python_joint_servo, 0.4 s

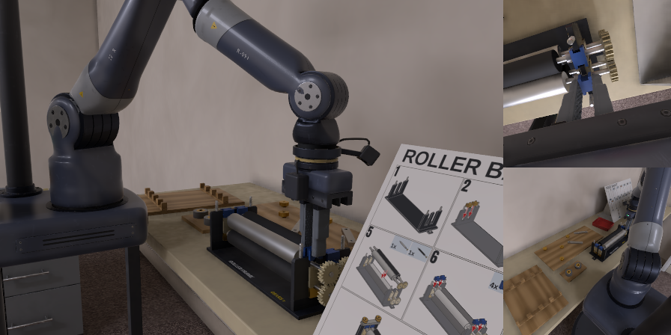R joints 61 48 75 0 57 -62, 309 -452 104, 0 1 -100, 1 -100 -1, 16. Torso joints 496. Base. Camera -94 -979 337, 48 86 -17, 87 -49 0
arm.servo_j([1.067, 0.842, 1.306, 0.000, 0.999, -1.076])
arm.gripper.move(0.016)
torso.move(0.496)
base.move(0.000, 0.000, 0.000)

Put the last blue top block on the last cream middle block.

arm.servo_j([1.067, 0.857, 1.311, 0.000, 0.980, -1.076])
arm.gripper.move(0.008)
